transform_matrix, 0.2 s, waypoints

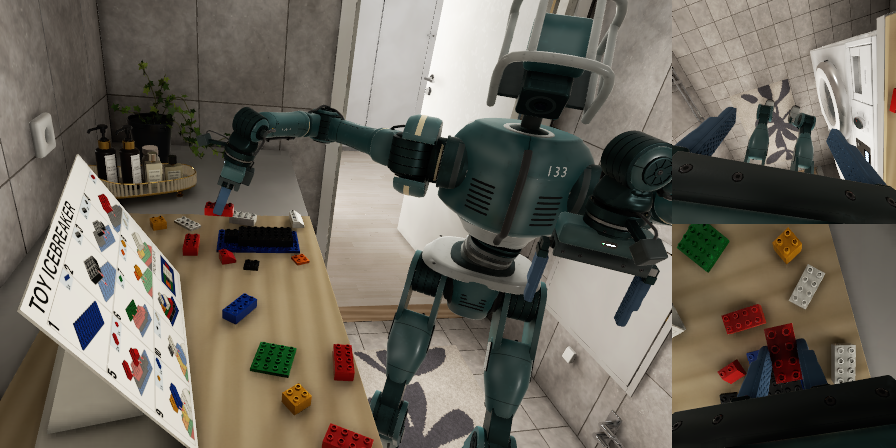R 200 -626 96, 13 -29 -95, -91 -41 0, 30. L 438 79 222, 0 0 -100, 0 -100 0, 110. Base. Camera 1032 -122 562, -86 -23 -45, -31 94 12
right matrix: 0.394 -0.910 0.127 0.200 -0.863 -0.414 -0.289 -0.626 0.316 0.004 -0.949 0.096; gripper: 0.030
left matrix: 1.000 0.000 0.001 0.438 0.000 -1.000 0.000 0.079 0.001 0.000 -1.000 0.222; gripper: 0.110
base: 0.000 0.000 0.000

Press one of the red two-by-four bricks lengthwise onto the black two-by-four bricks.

right matrix: 0.381 -0.917 0.119 0.168 -0.874 -0.400 -0.277 -0.545 0.301 0.001 -0.953 0.087; gripper: 0.022
left matrix: 1.000 0.000 0.001 0.438 0.000 -1.000 0.000 0.079 0.001 0.000 -1.000 0.223
